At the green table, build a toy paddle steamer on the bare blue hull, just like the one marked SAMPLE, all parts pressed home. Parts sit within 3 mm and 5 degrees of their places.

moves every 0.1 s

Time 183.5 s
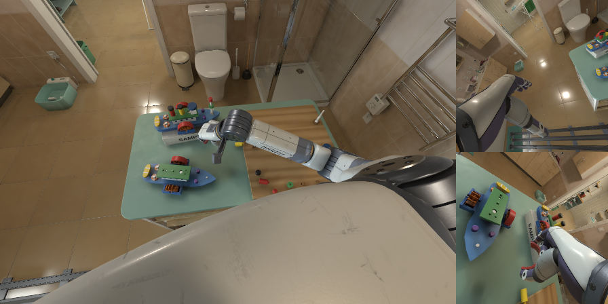C560 R482643339509598519409500541043t515508625i515585625m506545563r490542556l478542551e579616305 L356545249500600500540500408096t515512623i521394624m504394625r487393622l472396602e373557173 E477560

R459501460517489493500
R457502460517489494500
R456503459517489495500
R455506458517489495500
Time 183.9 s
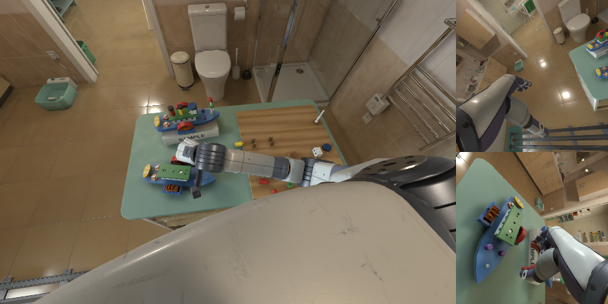C560 R468644326512591540404500529043t515508625i515585625m506545563r490542556l478542551e563623301 L356545249500600500540500408096t515512623i521394624m504394625r487393622l472396602e373557173 E477560

R456509458516490496500
R458512460515491497500e461510485
R462516464512492498500e467507486
R468521471510493499500e474505487
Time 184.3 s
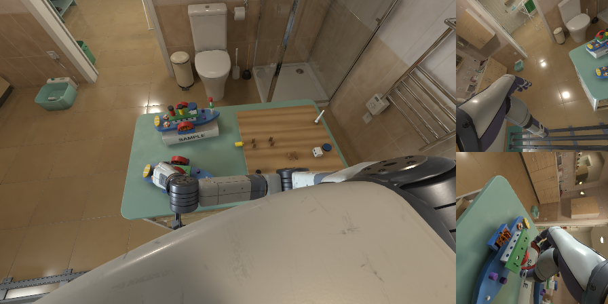C560 R450648309510579561401500515043t515508625i515585625m506545563r490542556l478542551e547627295 L356545249500600500540500408096t515512623i521394624m504394625r487393622l472396602e373557173 E477560

R478524479507495499500e484504488
R488525487505497500500
R494522494503498500500
R498518498
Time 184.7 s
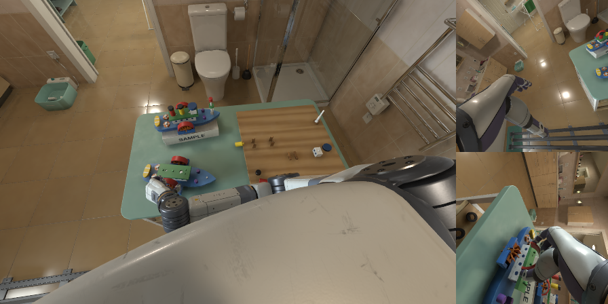C560 R444656304507574567401500510043t515508625i515585625m506545563r490542556l478542551e543629291 L356545249500600500540500408096t515512623i521394624m504394625r487393622l472396602e374557173 E477560

R500511500
R500506500
R500502500
hold
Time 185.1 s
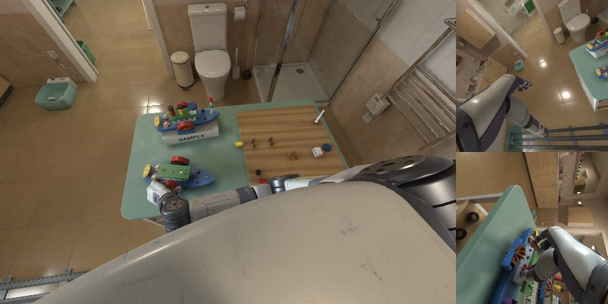C560 R443660303507573568400500510043t515508625i515585625m506545563r490542556l478542551e544629291 L356545249500600500540500408096t515512623i521394624m504394625r487393622l472396602e373557173 E477560

hold
R501504500
R501509501501500501500
R501513501
R501513501
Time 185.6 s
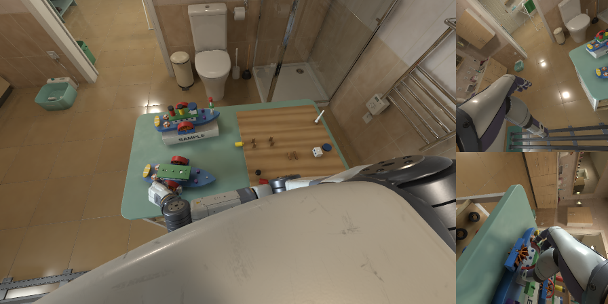C560 R444662304506573568400500510043t515508625i515585625m506545563r490542556l478542551e544629290 L356545249500600500540500408096t515512623i521394624m504394625r487393622l472396602e373557173 E477560

R501511500t502521498r500501499
R500508500
R500505501
R500503502502500500500
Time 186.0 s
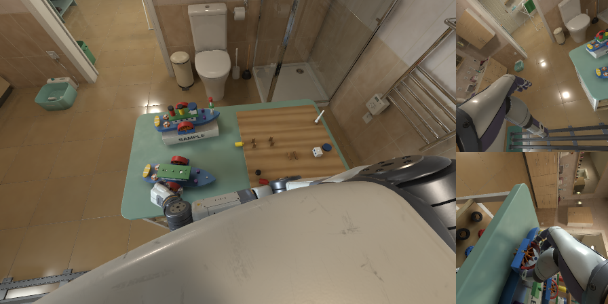C560 R444666304506573568400500510043t515508625i515585625m506545563r490543556l478542551e545629289 L356545249500600500540500408096t515512623i521394624m504394625r487393622l472396602e373557173 E477560

R500502501507500499500
R500503499512500498500
R500504497514500498500
R500504497513500499500
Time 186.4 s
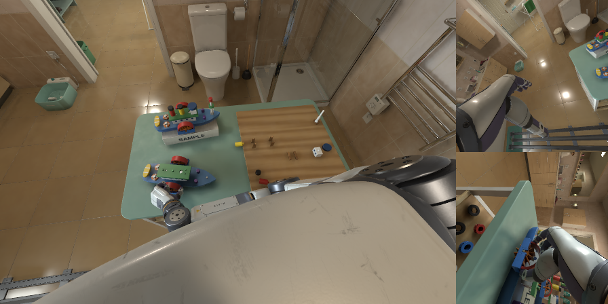C560 R444666304507563577400500510043t515508625i515585625m506545563r490543556l478542551e544630288 L356545249500600500540500408096t515512623i521394624m504394625r487393622l472396602e373557173 E477560

R499502498509500499500
hold
R500500499
hold
hold
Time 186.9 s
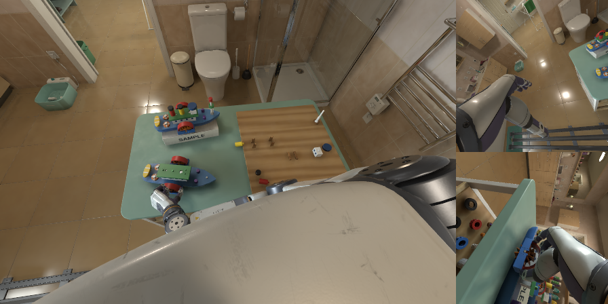C560 R444667303508557582400500510043t515508625i515585625m506545563r490543556l478542551e543630286 L356545249500600500540500408096t515512623i521394624m504394625r487393622l472396602e373557173 E477560

R500500500t501511500i501489500
Rt501500500i500499500
Rt500498500i500502500
Rt500496500i500504500
Rt499493500i500509500m500499503r500499502l500499501
Rt499493500m500499506r501497503l501498505
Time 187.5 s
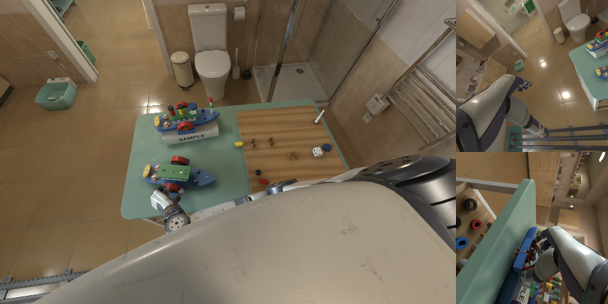C560 R444667303508557582400500510048t516504625i515588626m506545563r490543556l478542551e543630286 L356545249500600500540500408096t515512623i521394624m504394625r487393622l472396602e373557173 E477560

Rt500496500i500505500r500498506l500499503
Rt500499500i500501500m500500506r500499504l501498504
R500497500m500500505l501498503e500499505
R500491500m500499505r500500502
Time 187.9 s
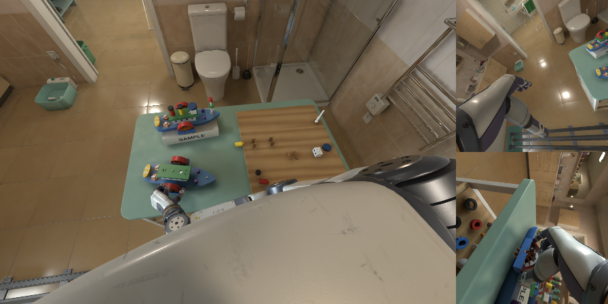C560 R444666303508557582400500510056t515499625i515595626m506544571r490540561l479539556e543630287 L356545249500600500540500408096t515512623i521394624m504394625r487393622l472396602e373557173 E477560

R500483500499499500500r500500502l500500502
R500477501498497500500r500500502l500500502
R501476502495492500500t500489498i500511498m500500501r500500502
R502480503492486500500r500500502l501500501
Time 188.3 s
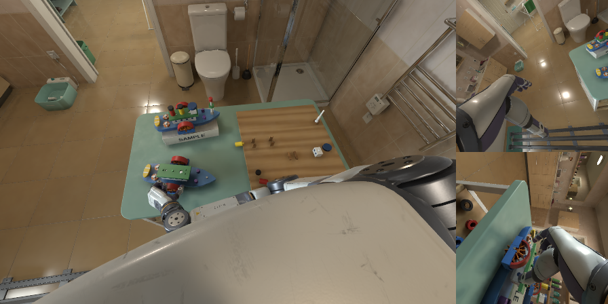C560 R444659304504559580400500505058t515497624i515597625m506543574r490540564l478538559e544629290 L356545249500600500540500408096t515512623i521394624m504394625r487393622l472396602e373557173 E477560

R503484505489481500500r500500502l500501501
R504487507487478499500e524480541
R503489508486477498500e522474546
R503491509485477497500
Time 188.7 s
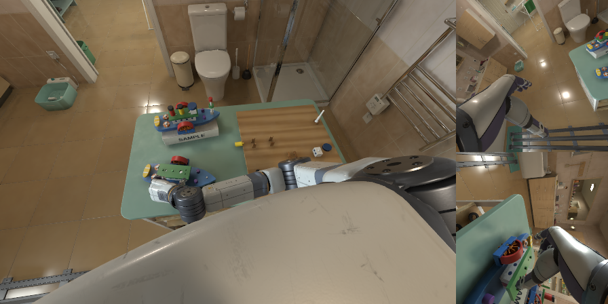C560 R444654305485571568403500478072t515488623i515606624m506543574r490540566l478539560e552622305 L356544249500600500540500408096t515512623i521394624m504394625r487393622l472396602e373557173 E477560

R502493509486477496500
R502494510486477494500
R502496511487477493500
R502497512487477492500
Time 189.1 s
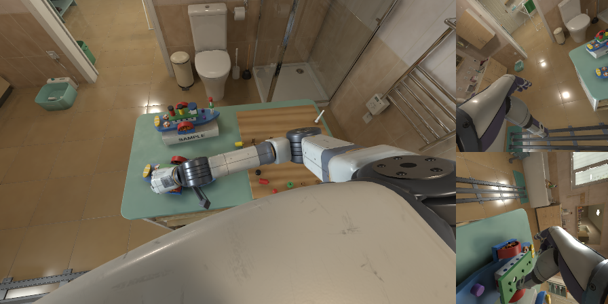C560 R444652308472583548414501449072t515488623i515606624m506543574r490540566l478539560e556608322 L356545249500600500540500408096t515512623i521394624m504394625r487393622l472396602e373557173 E477560

R502498512487477492500
R501498513488477490500
R501499514489477489500
R500499513490478489500
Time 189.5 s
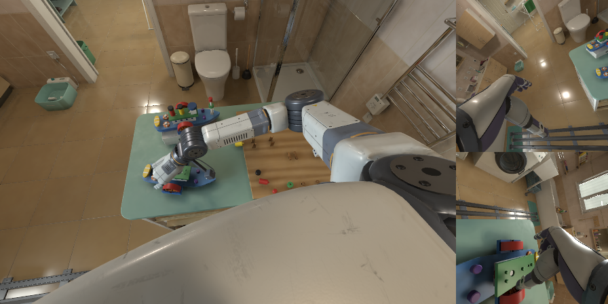C560 R445651311471591529430501428072t515488623i515606624m506543574r490540566l478539560e550588336 L356545249500600500540500408096t515512623i521394624m504394625r487393622l472396602e373557173 E477560

R499500513491478488500
R499501512492477488500
R499501511492477488500
R499502510493478488500
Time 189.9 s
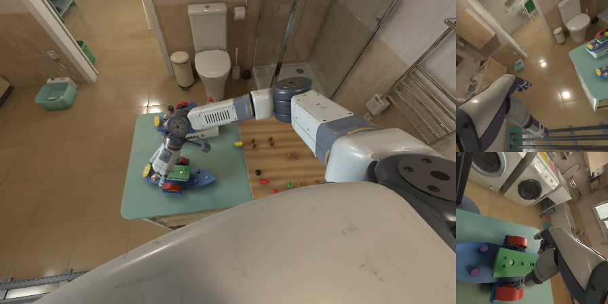C560 R445652316481598509458500409072t515488623i515606624m506543574r490540566l478539560e540584338 L356545249500600500540500408096t515512623i521394624m504394625r487393622l472396602e373557173 E477560

R499502510495480488500
R499504509497482489500
R499505507498485491500
R499505504499488492500
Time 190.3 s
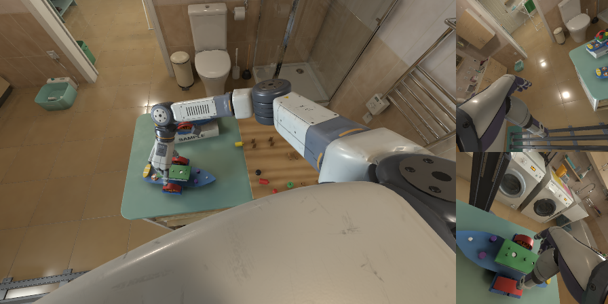C560 R446653319494600501481499402072t515488623i515606624m506543574r490540566l478539560e527583335 L356545249500600500540500408096t515512623i521394624m504394625r487393622l472396602e374557173 E477560

R500505503500491494500
R500506501500494496500
R500508501500497498500
R500510500
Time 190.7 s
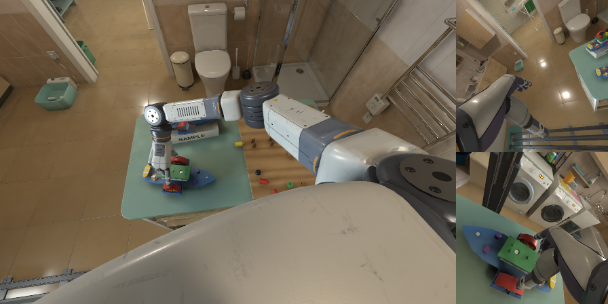C560 R446655319500600500490500400072t515488623i515606624m506543574r490540566l478539560e520584333 L356545249500600500540500408096t515512623i521394624m504394625r487393622l472396602e373557173 E477560

R500512500t500501501i500498501
R500513499
R500514499t500504501i500497501
R500518499i500496501
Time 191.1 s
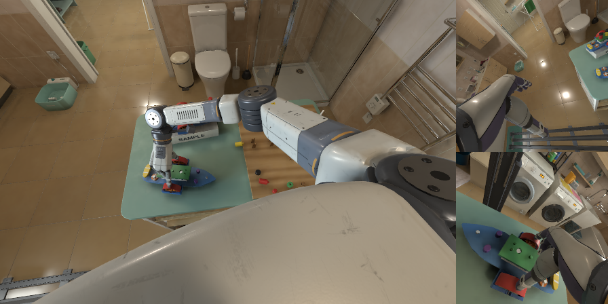C560 R445658319500600500491500400073t515487623i515605624m506543574r490540566l478539560e519585332 L356545249500600500540500408096t515512623i521394624m504394625r487393622l472396602e373557173 E477560

R500522499t500507502
R500524500t500509503i500495502
R501525501t500511504i500494502
Rt500513504
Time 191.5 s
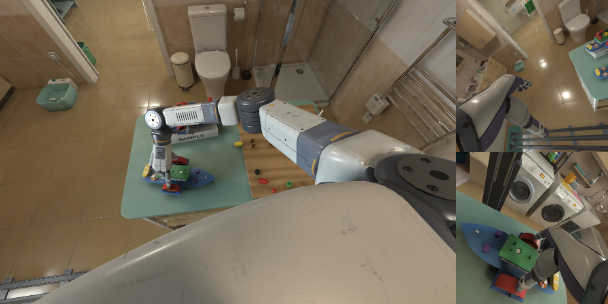C560 R444659320499600500491500400075t515485622i515605624m506543574r490540566l478539560e517586332 L355544249500600500540501408096t515512623i521394624m504394625r487393622l472396602e372557174 E477560

Rt500514504i500493502
Rt500515504
R501521502t500514504i500494502
R501515502t500514504e498503498
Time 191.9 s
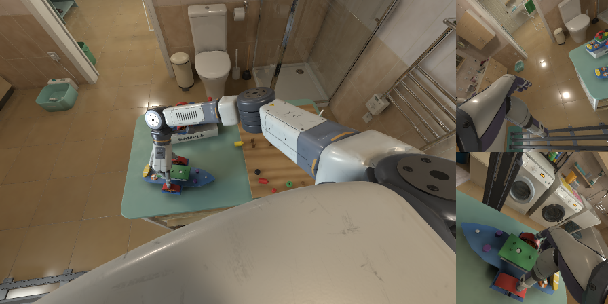C560 R444659320499600500491500400074t515486622i515605624m506543574r490540566l478539560e517586332 L355544249500600500540500408096t515512623i521394624m504394625r487393622l472396602e372557174 E477560

R501509503t500513504i500495502
R501503503
R501497502i500496501
R501492501
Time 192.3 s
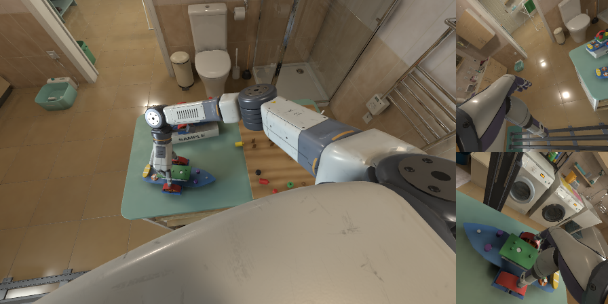C560 R446657319500600500491500400064t515493625i515601625m506543574r490540566l478539560e519584332 L356545249500600500540500408096t515512623i521394624m504394625r487393622l472396602e374557173 E477560

R500490500
Rt500499500i500504499
Rt500492498i500508498
Rt500491498
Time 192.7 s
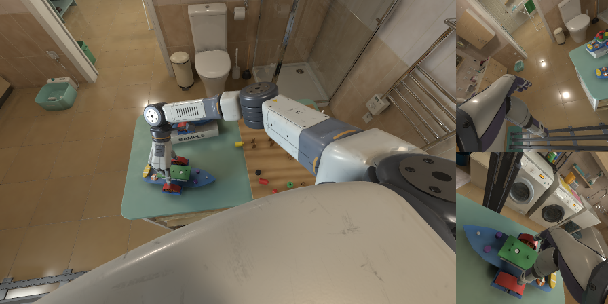C560 R445655319500600500490500400065t515493625i515602625m506543574r490540566l478539560e520584333 L356545249500600500540500408096t515512623i521394624m504394625r487393622l472396602e373557173 E477560

Rt500493498
Ri500503499
hold
Rt500501501i500498501
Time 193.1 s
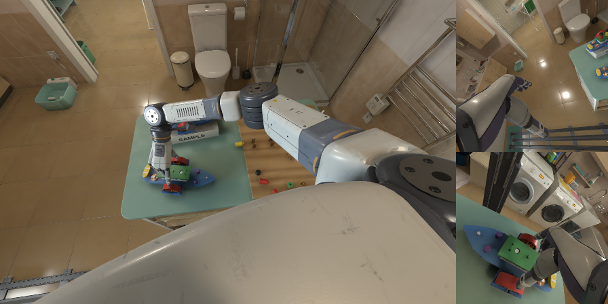C560 R445655319500600500490500400071t515488623i515605624m506543574r490540566l478539560e520584333 L356545249500600500540500408096t515512623i521394624m504394625r487393622l472396602e373557173 E477560

R502497500t500511501i500488501
R505492501t500512501
R514489503500500499500t500513501i500487500
R525490505500499499500i500488500e524492512
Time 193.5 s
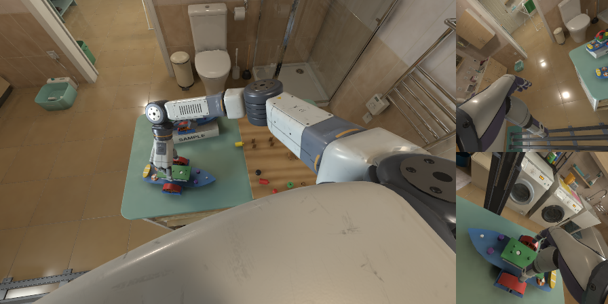C560 R449653320501600500491500400050t515502627i515590625m506543574r490540566l478539560e523582334 L356545249500600500540500408096t515512623i521394624m504394625r487393622l472396602e374557173 E477560

R539493507500499499500i500487500e536493514
R548494509500498498500t500502498i500495500e542491514
R556496510t500508499i500496500e548493512
R558497511499498497500t500507500i500499500e550494508
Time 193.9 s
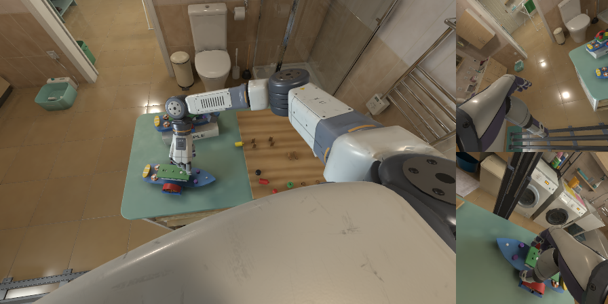C560 R467650324502600500493501400039t515508624i515581625m506543574r490540566l478539560e538579340 L356545249500600500540500408096t515512623i521394624m504394625r487393622l472396602e373557173 E477560

R560499511499498497500t500504500i500492499m500500499l501500499e550494505
R560499511499497497500t500504500i500499500m500501500l501500500e548492503
R559500511499497497500t500502500i500498500m500501500e547491500
R559500511499497496500t500511499i500493499m500500499r500500498l500500499e544490498
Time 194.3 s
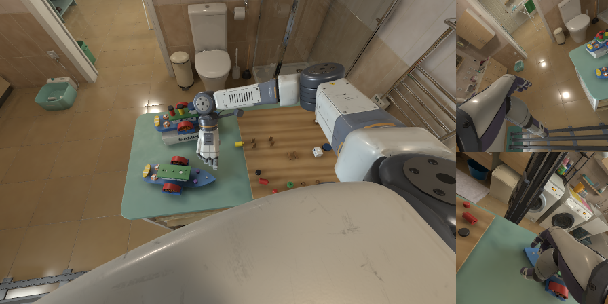C560 R491650328506600500496500400034t515512624i515577625m506544574r490540566l479539559e558576341 L356545249500600500540500408096t515512623i521394624m504394625r487393622l472396602e373557173 E477560

R560500511500497496500t500502500i500502500m500499500r500500501l500500501
R559500511500497496500r500500501l500500501
R560501511500497496500m500500501r500500501l500500501
R559501511500497496500
